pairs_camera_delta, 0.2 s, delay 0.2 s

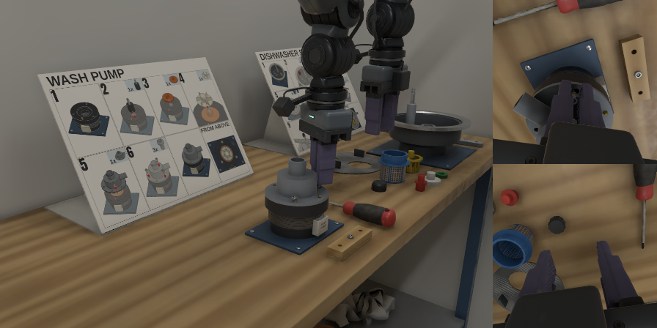R 271 -77 969, -1 95 30, -71 21 -67, 46. L 132 21 840, 0 95 30, 35 29 -89, 9. Base. Camera 374, 0 -95 -31

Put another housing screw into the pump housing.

R: position x=+0 y=+0 z=+0 | L: position x=+5 y=+3 z=-2 rotation rx=+0.2 ry=+0.1 rz=-0.2 grip=-9 | base forward=+0 left=+0 turn_left=+0.0
